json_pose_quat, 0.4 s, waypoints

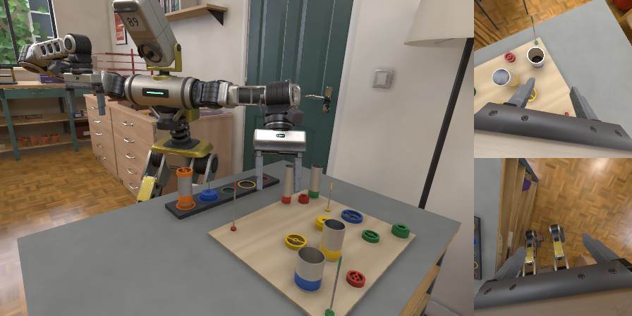R 312 -139 264, 0 0 -100, 0 -100 0, 110. L 505 556 183, 47 14 -87, 29 -96 0, 70. Base. Camera 1043 619 427, -91 -27 -32, -30 95 4
{"right": {"position": [0.312, -0.139, 0.264], "rotation": [0.001, -1.000, 0.000, 0.000], "gripper": 0.110}, "left": {"position": [0.505, 0.556, 0.183], "rotation": [0.036, -0.957, -0.143, -0.250], "gripper": 0.070}, "base": [0.000, 0.000, 0.000]}

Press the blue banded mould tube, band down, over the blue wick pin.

{"left": {"position": [0.564, 0.630, 0.147], "rotation": [0.076, -0.919, -0.212, -0.323]}}
